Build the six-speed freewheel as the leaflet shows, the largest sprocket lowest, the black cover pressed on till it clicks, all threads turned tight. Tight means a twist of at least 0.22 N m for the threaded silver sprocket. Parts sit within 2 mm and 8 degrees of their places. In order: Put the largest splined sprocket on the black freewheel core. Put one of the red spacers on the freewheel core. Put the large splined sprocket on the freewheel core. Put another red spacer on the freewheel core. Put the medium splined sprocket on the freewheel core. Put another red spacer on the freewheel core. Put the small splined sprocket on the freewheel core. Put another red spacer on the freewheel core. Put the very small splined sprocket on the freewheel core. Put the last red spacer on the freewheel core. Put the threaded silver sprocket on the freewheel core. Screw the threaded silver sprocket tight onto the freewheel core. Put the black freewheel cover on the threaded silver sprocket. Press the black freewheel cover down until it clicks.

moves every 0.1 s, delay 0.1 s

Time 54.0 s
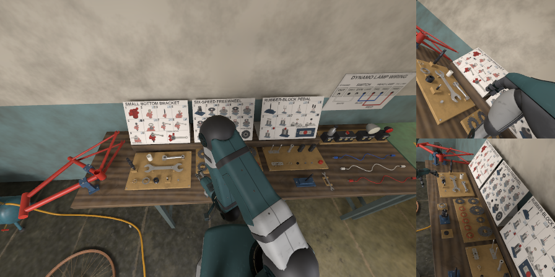C550 R487699334473588540458452577096t515488623i521606624m504606625e501583319

hold
B500500498
B500500493
B500500485
B500500476
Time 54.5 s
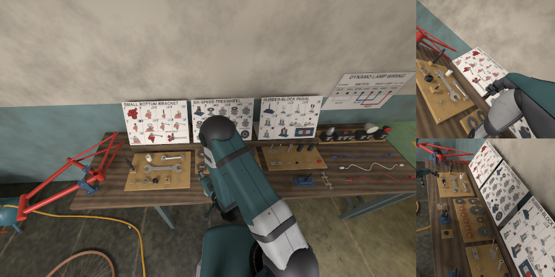C550 R487699334473588540458452577096t515488623i521606624m504606625e501583319

B500500468
R501500500 B500500461
B500500455
B500500449
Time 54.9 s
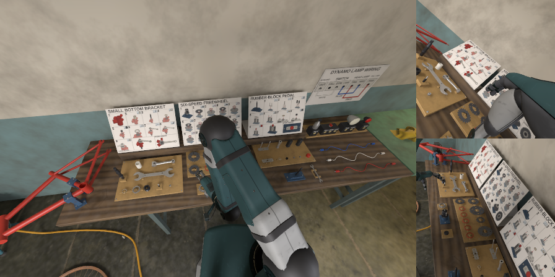C550 R488699334473588540459452577096t515488623i521606624m504606625e501583319

B500500443
R501500501 B500500437
B500500432
B500500427
